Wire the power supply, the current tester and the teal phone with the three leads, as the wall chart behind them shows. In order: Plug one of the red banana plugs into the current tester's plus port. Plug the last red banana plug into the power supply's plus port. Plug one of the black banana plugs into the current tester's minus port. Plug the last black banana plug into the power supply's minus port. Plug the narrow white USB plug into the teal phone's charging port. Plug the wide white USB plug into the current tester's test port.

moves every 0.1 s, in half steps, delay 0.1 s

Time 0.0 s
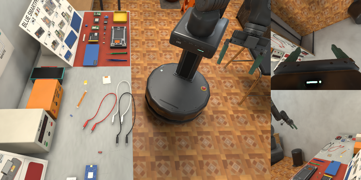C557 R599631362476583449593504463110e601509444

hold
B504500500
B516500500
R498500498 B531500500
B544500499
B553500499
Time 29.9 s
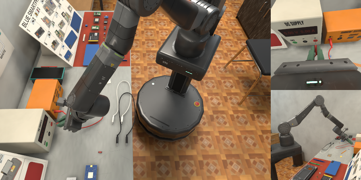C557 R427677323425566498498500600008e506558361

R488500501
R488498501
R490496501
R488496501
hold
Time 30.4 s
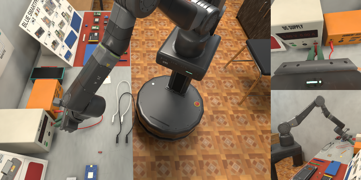C557 R423677323426567498498500600008e504559362

hold
hold
R492496501
R486496499
R482496499
R482496499
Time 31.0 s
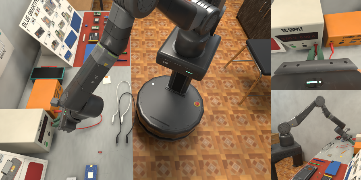C557 R422677323426567499498500600008e503560363

hold
hold
R492496501
R496496500
R500496500
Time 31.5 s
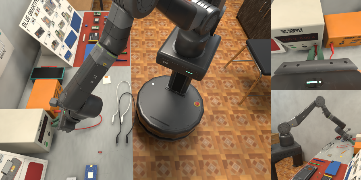C557 R422677323426567498498500600008e503560363

R504496502
R504496502
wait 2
R502496502
R500496500500500502516
hold
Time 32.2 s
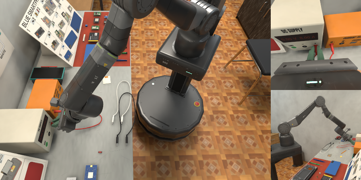C557 R422677323425566498497500600008e503559362

R500496500
hold
hold
hold
R504496502
R510482501
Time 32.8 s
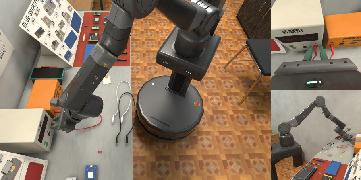C557 R422677323425566498497500600024e503559362

R518464501
R534446499500496500500
R550438500500490500500
R554444498500480502500
R550460496500472504500
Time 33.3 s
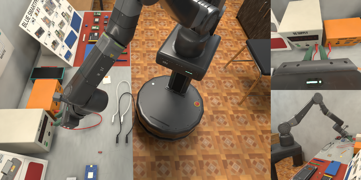C557 R430665323425566494492500600024e512547366

R542476495498470506500
R534486495499472508500
R528490498499476508500
R524490498497480508500
R522490496497482508500
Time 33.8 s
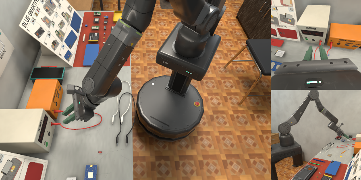C557 R439660322425561474467500594024e518541367

R522490496497482506500
R520490498497482506500
R520490498497482508500
R522492496497482508500
R524492496497480508500
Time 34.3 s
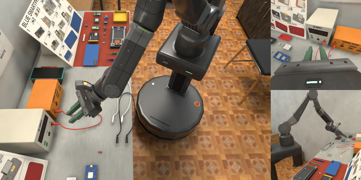C557 R444658321427555459451500587024e522540365

R526490496497478506500
R528490496497478506500
R530492496497474506500
R534494495496470504500
R540494497498468500500
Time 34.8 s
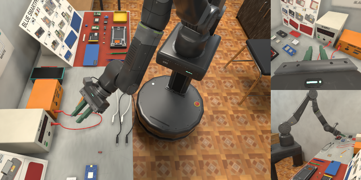C557 R451656320435550443433499575024e521540365

R544494496500466498500
R546498496504464498500
R546502496508464495500
R546502498509464493500
R546502500511464493500
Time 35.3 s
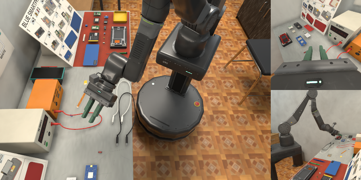C557 R463656318458554427413500550024e519538371

R546504502512464495500
R546506502514464495500
R552510502514462497500
R558512501510462497500
R558516499506466500500
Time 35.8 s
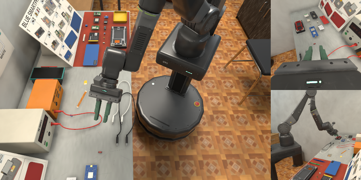C557 R476658318486565425402500519024e516536377

R554520500506472500500
R542526497504480500500
R528530494500488500500
R515528493
R506520496500498500500
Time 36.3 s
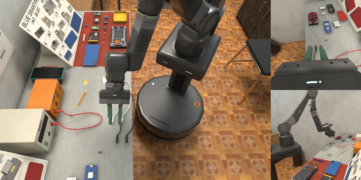C557 R487665317500567426400500500024e513541373

R502510498
hold
hold
hold
hold
R501512492
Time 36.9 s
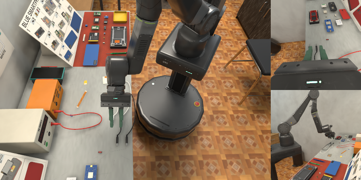C557 R487667317501567426400500499024e512542372

R501530482
R502544474500498500500
R502548474
R502548480
R503542488
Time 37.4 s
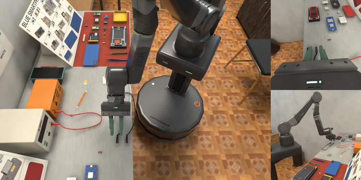C557 R487679311502567426400501498024e509552364

R503532494
R502524498
R500520500
R500516500
hold
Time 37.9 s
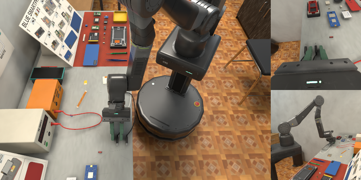C557 R487686310501567426400500498024e507558360

hold
R502498502
R502498502500500500476
hold
hold
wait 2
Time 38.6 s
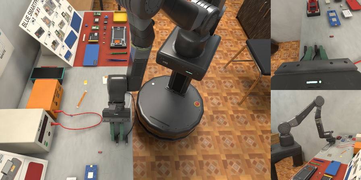C557 R487686310501567426400501498012e506558360

hold
hold
hold
R502482500
R500460502
R494436502500506500500
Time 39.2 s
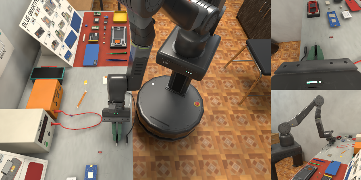C557 R487682310501567426400501499008e508555361

R488422503498512500500
R482420503496522502500
R476430506494530502500
R473448508492534503500
R471464510490536503500
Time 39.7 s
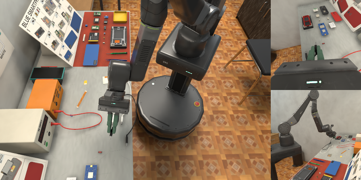C557 R481664311485564425402500520008e519541367

R467474513486538503500
R463478513486538505500
R459482517489536507500
R456484522489536507500
R448488526491538507500
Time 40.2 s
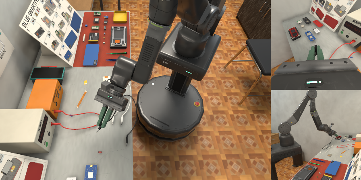C557 R471658315457554428414501551008e523539365

R442492531495540506500
R438498533498540504500
R439502537500538500500
R443504537504536498500
R451504536506534496500
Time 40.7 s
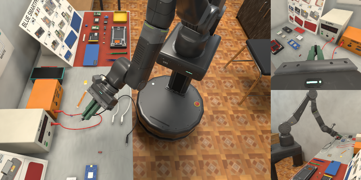C557 R455658324433552446437500578008e523540364

R460504531505532494500
R468504529505528492500
R476506526505524492500
R480506524503522492500
R482506524503522492500
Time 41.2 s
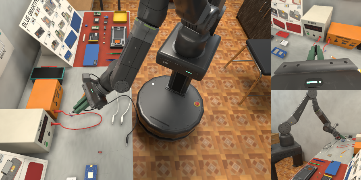C557 R446660331426558466459500591008e521538368

R484506523503522492500
R486506523503522490500
R486508525501524490500
R484510531501526492500
R483516539501528492500
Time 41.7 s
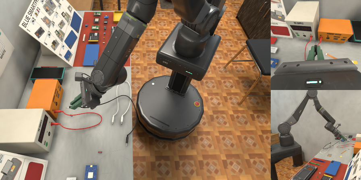C557 R441662337426565484480500598008e517539372

R478526548502526494500
R470534551500522496500
R469534539500516500500
R470528521
R479520508
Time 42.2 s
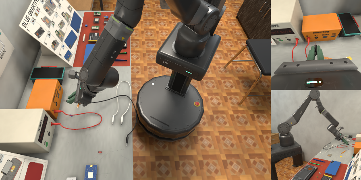C557 R433671347426567498497500600008e509545373

R486512503500502500500
R494504500
R500500500500500500500
hold
hold
hold
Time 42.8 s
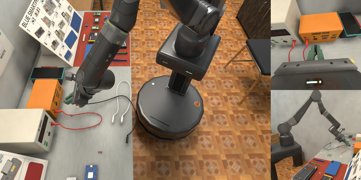C557 R431673348426567498497500600008e507547373

R494508498500500502500
R486518499
R480520500500500502500
R480516500
R484508499498500502500
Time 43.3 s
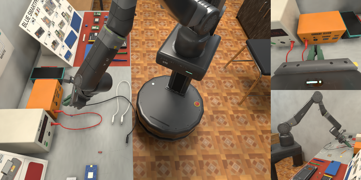C557 R427677347425566498497499600008e503551371

R488500501
R490498501
R488498501
R488498501
R486498499
